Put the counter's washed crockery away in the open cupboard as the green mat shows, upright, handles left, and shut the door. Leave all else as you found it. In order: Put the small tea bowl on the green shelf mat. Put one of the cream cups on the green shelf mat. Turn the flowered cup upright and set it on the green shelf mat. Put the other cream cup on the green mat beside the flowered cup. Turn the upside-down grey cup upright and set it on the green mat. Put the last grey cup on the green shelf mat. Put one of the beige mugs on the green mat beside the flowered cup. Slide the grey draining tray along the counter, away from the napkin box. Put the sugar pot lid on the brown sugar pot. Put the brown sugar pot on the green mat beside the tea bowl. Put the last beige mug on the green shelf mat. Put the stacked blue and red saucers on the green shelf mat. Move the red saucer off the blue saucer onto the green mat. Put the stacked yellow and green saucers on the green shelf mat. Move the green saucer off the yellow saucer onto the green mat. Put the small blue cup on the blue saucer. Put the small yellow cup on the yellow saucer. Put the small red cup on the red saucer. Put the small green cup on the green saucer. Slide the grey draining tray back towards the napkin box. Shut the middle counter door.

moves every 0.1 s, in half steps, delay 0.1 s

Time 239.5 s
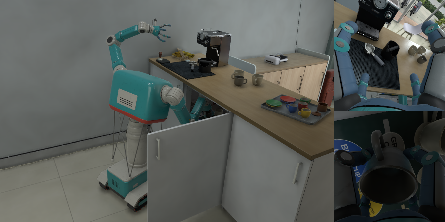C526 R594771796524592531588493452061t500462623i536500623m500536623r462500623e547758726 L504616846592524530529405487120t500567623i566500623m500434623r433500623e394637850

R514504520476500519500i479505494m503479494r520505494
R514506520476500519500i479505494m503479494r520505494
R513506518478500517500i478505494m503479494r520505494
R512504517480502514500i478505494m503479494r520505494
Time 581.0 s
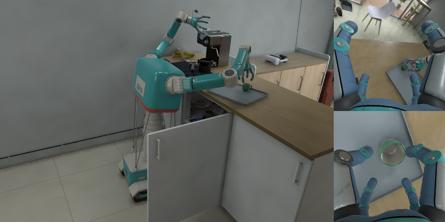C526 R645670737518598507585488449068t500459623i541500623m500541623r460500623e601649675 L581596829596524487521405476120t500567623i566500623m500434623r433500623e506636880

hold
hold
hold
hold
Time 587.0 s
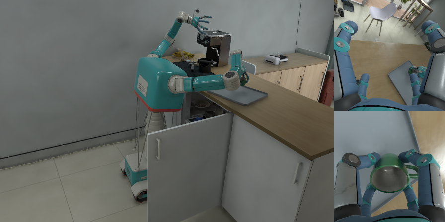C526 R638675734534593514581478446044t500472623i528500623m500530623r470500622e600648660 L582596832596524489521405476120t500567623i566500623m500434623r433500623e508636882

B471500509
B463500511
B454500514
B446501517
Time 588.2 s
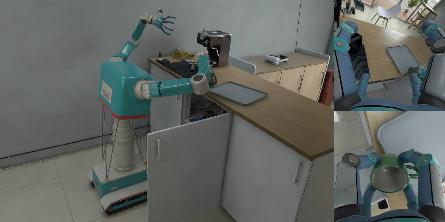C526 R577675719533593518587478456044t500472623i528500623m500530623r470500622e551648643 L509596809597524500524405479120t500567623i566500623m500434623r433500623e434636852

B447501534
B453501534
B462501531
B470502528
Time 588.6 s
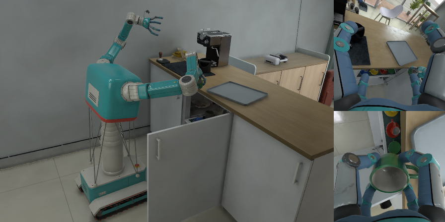C526 R558674714532593520589478459044t500472623i528500623m500530623r470500622e534648636 L487596801597524504524405480120t500567623i566500623m500434623r433500623e409636840

B481502525
B491502522
hold
R503500497 L503500500
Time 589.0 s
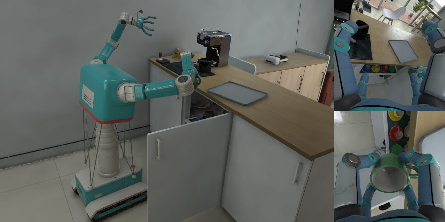C526 R551674716531593521590478463044t500472623i528500623m500530623r470500622e530648636 L477596800597524508525405481120t500567623i566500623m500434623r433500623e395636835

hold
hold
hold
hold
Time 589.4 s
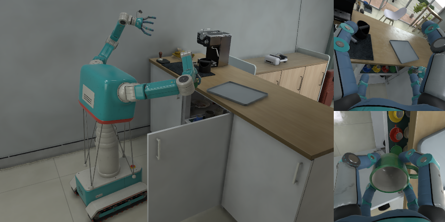C526 R551675717531593521591478464044t500472623i528500623m500530623r470500622e530648637 L476596800597524509525405481120t500567623i566500623m500434623r433500623e394636834

hold
R497496500
hold
B500500500
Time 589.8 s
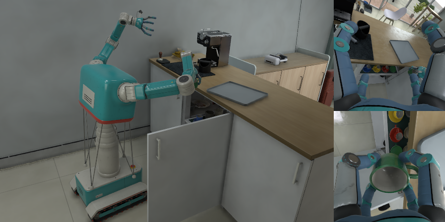C526 R552675717531593521591478464044t500472623i528500623m500530623r470500622e530648637 L476596801597524509526405481120t500567623i566500623m500434623r433500623e394636834

R499498499i480500493m501480492
R499500501500496500500
R500506508497490500500
R499512516496484501500e507518518
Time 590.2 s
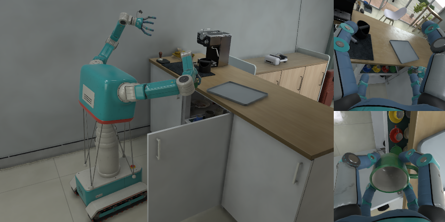C526 R552676718530593522592478467044t500472623i528500623m500530623r471500622e531649637 L476596800597524509526405481120t500567623i566500623m500434623r433500623e394636834

R496518521494478500500e510528524
R496522527494472500500e510532524
R495528531493466499500e509532531
R494534535491462497500e509538537
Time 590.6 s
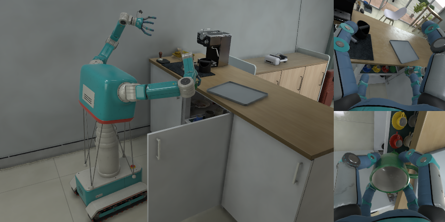C526 R551680723526594523596477484044t500472623i528500623m500530623r471500622e532653641 L476596800597524509526405481120t500567623i566500623m500434623r433500623e394636834

R494536541490458499500e509548545
R491542544489452497500e507552551
R489548545487448496500e502556552
R487546545487446493500e498558554
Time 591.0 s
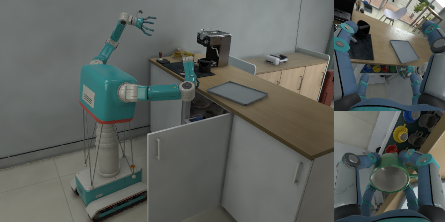C526 R550689732520595522595476518044t500472623i528500623m500530623r471500622e534663651 L476596801597524509526405481120t500567623i566500623m500434623r433500623e394636834

R485554544486444489500e494566555
R488558544486442486500e490568554
R489558540486440486500e484572551
R489562534486440483500e478580546
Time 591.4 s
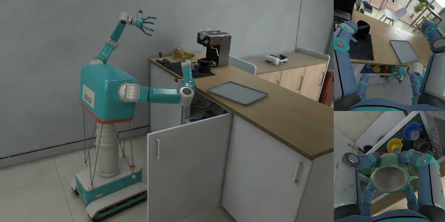C526 R547702741519596520577473558044t500472623i528500623m500530623r471500622e533676662 L476596801597524509526405481120t500567623i566500623m500434623r433500623e394636834

R493564524487442479500e472586534
R500568511488446478500e466594520
R507572496491452478500e459604505
R514576480493458476500e450612491
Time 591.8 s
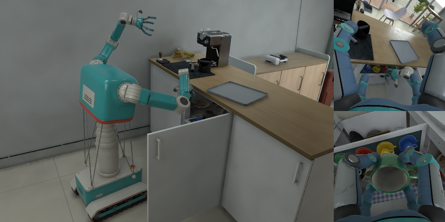C526 R547717746524595519543472586044t500472623i528500623m500530623r471500622e527695670 L476596801597524509526405481120t500567623i566500623m500434623r433500623e394636834

R518576464495466476500e440612478
R518574453497474477500e434606470
R516570446497482480500e430596466
R515572439498486482500e423590465
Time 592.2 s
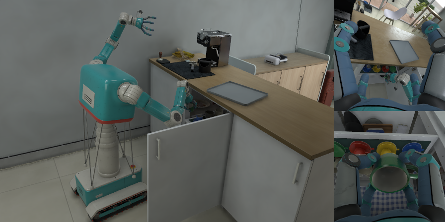C526 R551734738534591523517470594044t500472623i528500623m500530623r471500622e515718666 L476596800597524509526405481120t500567623i566500623m500434623r433500623e394636834

R512568436498488484500e419580463
R507566435498492484500e416570466
R505562435500494486500e416560469
R500558434500494489500e416550469
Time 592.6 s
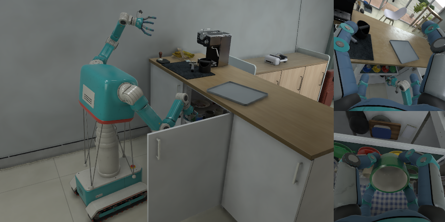C526 R554749724543587525507470595044t500472623i528500623m500530623r471500622e498736659 L476596801597524509526405481120t500567623i566500623m500434623r433500623e394636834

R495552436498496490500e420540473
R492550439498498490500t500513495m501480492e423534476
R492544445500498492500m501480492e430526480
R492538451500498494500m501480492e439520483
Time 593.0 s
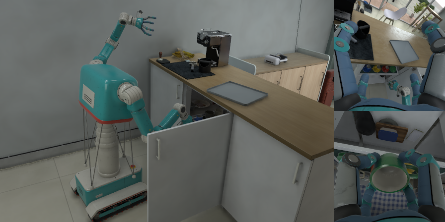C526 R553761711548584525502470595044t500472623i528500623m500530623r471500622e480745653 L476596801597524509526405481120t500567623i566500623m500434623r433500623e394636834

R492530456500498494500m501480492e449514487
R491524463m501480492e456510488
R491520472500500497500m501480492e466506492
R494512480500500497500m501480492e477504495
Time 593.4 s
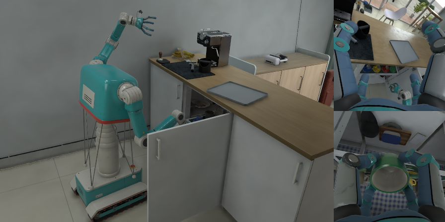C526 R551768701551582526500470595044t500472623i528500623m500530623r471500622e467749649 L476596800597524509526405481120t500567623i566500623m500434623r433500623e394636834

R496504490m501480492
R499500496m502480492
Rm502480492
R500496500m502480492
Rm502480492
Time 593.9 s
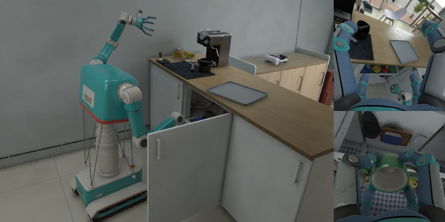C526 R551769700551582526499470595044t500472623i528500623m500530623r471500622e466749649 L476596801597524509526405481120t500567623i566500623m500434623r433500623e394636834

Rm502480492 B501500499
Rm502480492 B509500496
Rm502480492 B520500490
Rm502480492 B532499482
Rm502480492 B543499473
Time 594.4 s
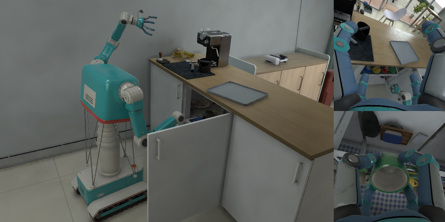C526 R554769702551582526500470595044t500472623i528500623m500530623r471500622e469749651 L479595803597524509525405481120t500567623i566500623m500434623r433500623e398636837

R500498497m502480492 B553497470
Rm502480492 L504500501 B559497468
Rm502480492 B563496469
Rm502480492 B564495472
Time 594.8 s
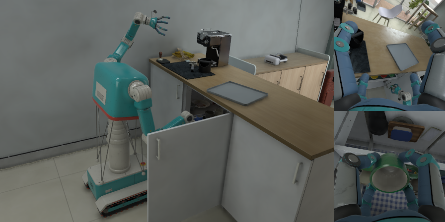C526 R572769701553582521508470595044t500472623i528500623m500530623r471500622e482749658 L506596808597524501524405479120t500567623i566500623m500434623r433500623e427636849

Rm502480492 B562495477
Rm502480492 B557494485
R499496501m502480492 L494496500 B550494490
Ri480499492m502480492 B541493498
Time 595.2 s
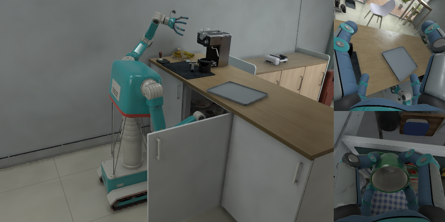C526 R593769698555582515518470594044t500472623i528500623m500530623r471500622e499749665 L540596812596524490521405476120t500567623i566500623m500434623r433500623e465636861

Ri480499492m502480492 B529493508
Ri480499492m502480492 B516492515
Ri480499492m502480492
Ri480499492m502480492r518499493
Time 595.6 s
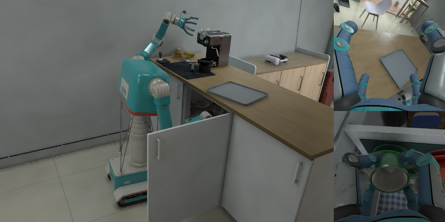C526 R604770699555582514521470593044t500472623i528500623m500530623r471500622e509749668 L555596814596524487521405476120t500567623i566500623m500434623r433500623e481636866

Ri480499492m502480492r518499493
Ri480499492m502480492r518499493
Ri480499492m502480492r518499493
Ri480499492m502480492r518499493
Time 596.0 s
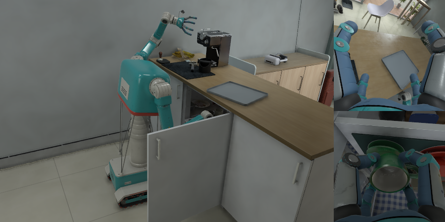C526 R604769701555582515520470593044t500472623i528500623m500530623r471500622e510749669 L552596815596524489521405476120t500567623i566500623m500434623r433500623e479636866

Ri480499492m502480492r518499493
Ri480499492m502480492r518499493
Ri480499492m502480492r518499493
Ri480499492m502480492r518499493
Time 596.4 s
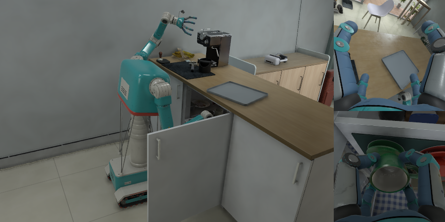C526 R604769701555582515520470593044t500472623i528500623m500530623r471500622e510749669 L552596815596524489521405476120t500567623i566500623m500434623r433500623e479636866

R506500500499500504500i480499492m502480492r518499493 B500500500
R516504501497500509500i480499492m502480492r518499493
R528510502495500517500i480499492m502480492r518499493
R538516506493500524500i480499492m502480492r518499493
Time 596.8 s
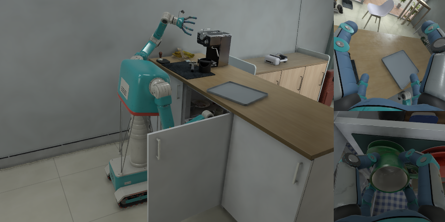C526 R606770701553584514520472594044t500472623i528500623m500530623r471500622e513748670 L552596815596524489521405476120t500567623i566500623m500434623r433500623e479636866

R543516508493500527500i480499492m502480492r518499493
R540514508493500530500i480499492m502480492r518499493
R535510506492500531500i480499492m502480492r518499493
R533508507491500533500i480499492m502480492r518499493
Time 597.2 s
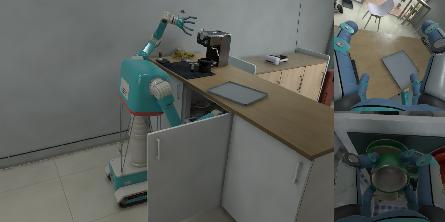C526 R614774703535593510525481595044t500472623i528500623m500530623r471500622e529743673 L552596815596524489521405476120t500567623i566500623m500434623r433500623e479636866

R526506505492500531500i480499492m502480492r518499493
R520504505492502528500i480499492m502480492r518499493
R514502503493502524500i480499492m502480492r518499493
R510502501495500520500i480499492m502480492r518499493
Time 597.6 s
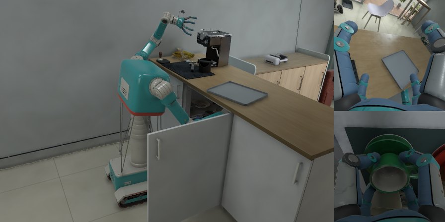C526 R619777704512599504529493596044t500472623i528500623m500530623r471500622e545735679 L552596815596524489521405476120t500567623i566500623m500434623r433500623e479636866

R504504501496500516500i480499492m503480492r518499493
R501502501497500509500i480499492m503480492r518499493
R500500500499500504500i480499492m503480492r518499493
Ri480499492m503480492r518499493
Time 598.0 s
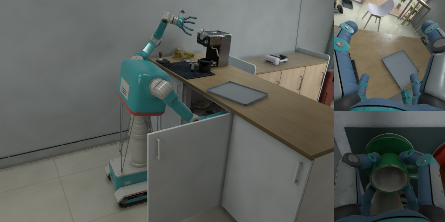C526 R620778704500600500529500596044t500472623i528500623m500530623r471500622e552729681 L552596815596524489521405476120t500567623i566500623m500434623r433500623e479636866

Ri480499492m503480492r518499493
Ri480499492m503480492r518499493
Ri480499492m503480492r518499493
R500500500i480499492m503480492r518499493
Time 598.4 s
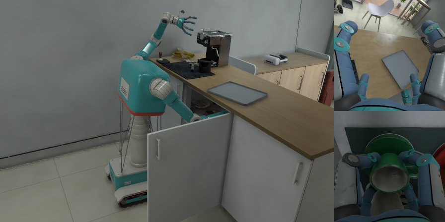C526 R620778704500600500529500596044t500472623i528500623m500530623r471500622e552729681 L552596815596524489521405476120t500567623i566500623m500434623r433500623e479636866

R500502500i480499492m503480492r518499493
R499496499i480499492m503480492r518499493
Ri481499492m503480492r518499493
Ri481499492m503480492r518499493
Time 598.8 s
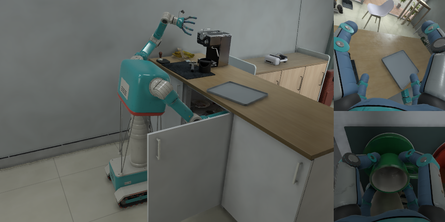C526 R621778704500600500529500596044t500472623i528500623m500530623r471500622e552728681 L552596815596524489521405476120t500567623i566500623m500434623r433500623e479636866

Ri480499492m503480492r518499493
Ri480499493m503480492r518499493
Ri481499493m503480492r518499493
Rt500510497i484499495m502484494r515499495
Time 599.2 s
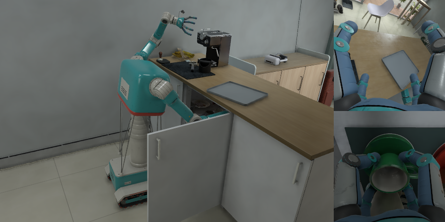C526 R620778704500600500529500596044t500472623i528500623m500530623r471500622e552729681 L552596815596524489521405476120t500567623i566500623m500434623r433500623e479636866

Rt500504499i494500498m501494498r506500498
Rt500499500i501500500m500501500r499500500
Rt500498500i502500500m500502500r498500500
Rt500497500i503500500m500503500r497500500
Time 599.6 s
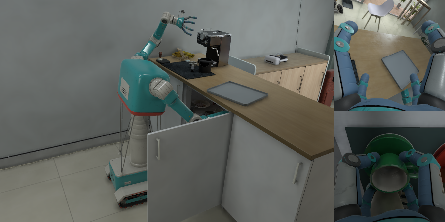C526 R620778704500600500529500596047t500471623i530500623m500531623r469500622e552729681 L552596815596524489521405476120t500567623i566500623m500434623r433500623e479636866

Rt500496500i503500500m500503500r496500500
Rt500490500i511500500m500510500r490500500
Ri510500500m500508500r492500501
Rt500493500
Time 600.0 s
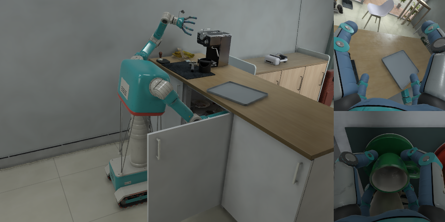C526 R621778704500600500529500596055t500466623i534500623m500535623r465500622e552729681 L552596815596524489521405476120t500567623i566500623m500434623r433500623e479636866

hold
Rr499500500
R499496501501500493500
R497496500504500484500
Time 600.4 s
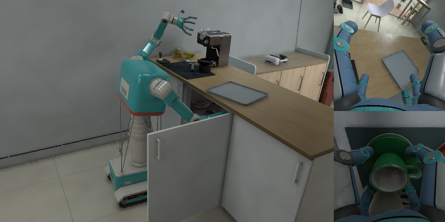C526 R621778704500600500529500596068t500459623i541500623m500541623r459500623e552729681 L552596815596524489521405476120t500567623i566500623m500434623r433500623e479636866

R496494499507500479500
R496492499507500473500
R496490499508500469500
R493488499509500467500
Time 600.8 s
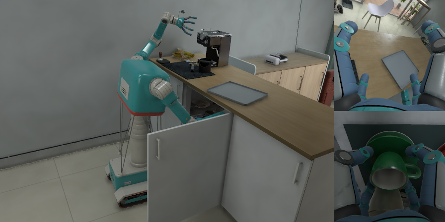C526 R621777704515599504529492595068t500459623i541500623m500541623r459500623e545734678 L552596815596524489521405476120t500567623i566500623m500434623r433500623e479636866

R491482497508500466500
R487478496508500466500
R474478495508498469500
R462478491507500473500
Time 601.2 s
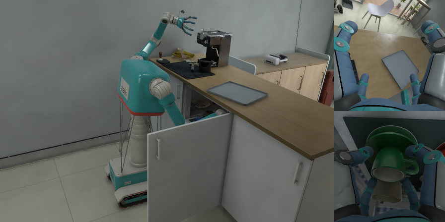C526 R619774704539592510525479595068t500459623i541500623m500541623r459500623e533742674 L552596815596524489521405476120t500567623i566500623m500434623r433500623e479636866

R449478487507500479500
R442482485505500483500
R445486485504500487500e430516486
R455490489503500491500e445510491
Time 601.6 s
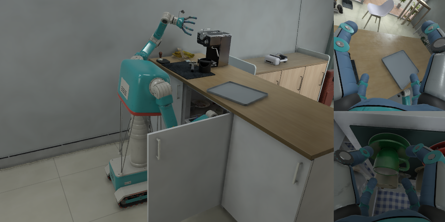C526 R610770702554583514521471594068t500459623i541500623m500541623r459500623e517747669 L552596815596524489521405476120t500567623i566500623m500434623r433500623e479636866

R473494493e469506495
hold
R499498499
hold
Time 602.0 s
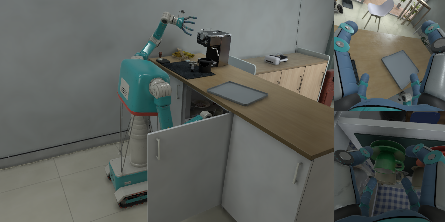C526 R604769700557581515520469593068t500459623i541500623m500541623r459500623e509749667 L552596815596524489521405476120t500567623i566500623m500434623r433500623e479636866

hold
B494500502
B482500505
B468500508
B457500510
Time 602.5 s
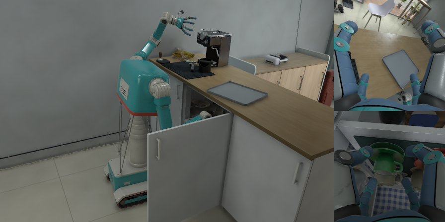C526 R601769700556581515519470593068t500459623i541500623m500541623r459500623e507749666 L549596815596525489522405476120t500567623i566500623m500434623r433500623e475636864

B447500513
B441500516
B438501518
B438501520
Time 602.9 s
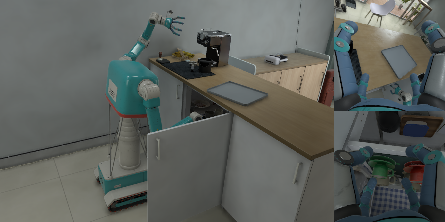C526 R582769695556581517516470594068t500459623i541500623m500541623r459500623e489749659 L526596808597524492522405477120t500567623i566500623m500434623r433500623e451636856

B443501520
R499498501 B451501520
B461502518
R500496500 B474502516
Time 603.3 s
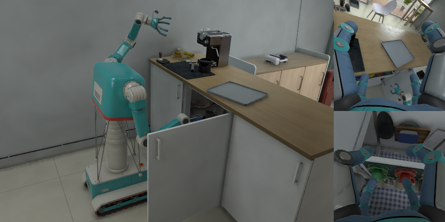C526 R560769688555581519513469594068t500459623i541500623m500541623r459500623e466749648 L500596799597524496523405478120t500567623i566500623m500434623r433500623e421636843

B488502515
hold
hold
hold
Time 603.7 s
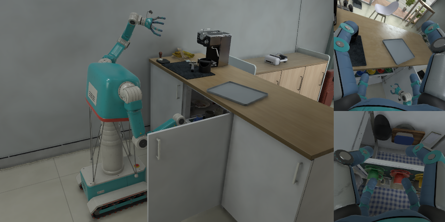C526 R556769690555581520510469595068t500459623i541500623m500541623r459500623e465749648 L494596800597524498523405478120t500567623i566500623m500434623r433500623e416636842

hold
hold
hold
R499498499
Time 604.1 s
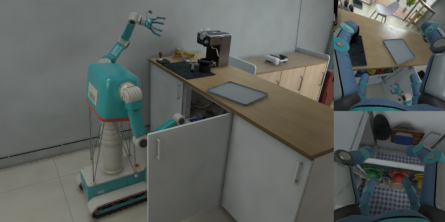C526 R556769690555581520510469595068t500459623i541500623m500541623r459500623e466749648 L493596800597524498523405478120t500567623i566500623m500434623r433500623e415636842

hold
hold
B500500500
R501494504
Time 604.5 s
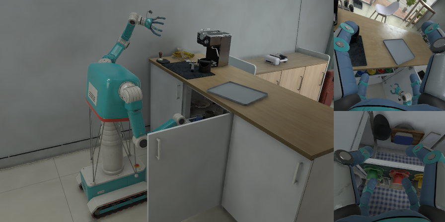C526 R556769690555581520510469595068t500459623i541500623m500541623r459500623e466749648 L493596800597524498523405478120t500567623i566500623m500434623r433500623e415636842

R503484517504498499500
R506468537510494498500e524496501
R509452556516492498500e540492499
R510438571520490500500e551488502
